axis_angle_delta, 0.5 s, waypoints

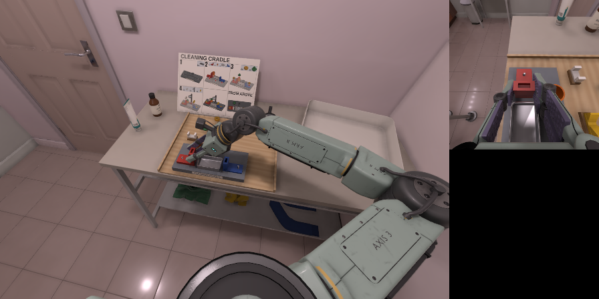R 623 238 72, -5 71 -70, 100 7 0, 31. Camera 233 21 569, 65 18 -74, 26 -96 0

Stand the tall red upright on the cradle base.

position: -0.1 0.0 -0.3; rotation: -0.46 -0.24 0.85 0.5; gripper: 2.1
